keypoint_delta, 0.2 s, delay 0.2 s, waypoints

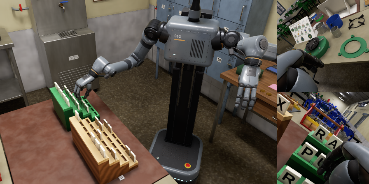R -314 812 1148, -17 97 -17, -81 -24 -53, 17, tips 17 30 124, 25 64 124, 6 63 124, -13 40 67. L 429 574 818, 0 100 0, 32 0 95, 96, tips 17 13 122, 29 -106 123, 6 -107 125, -18 -107 121. Camera 954, 1 56 83, 100 -1 0

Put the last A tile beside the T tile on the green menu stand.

R556501414506500502499499497t499500500i500500500m500500500r500500500 L500500500500500500500500500
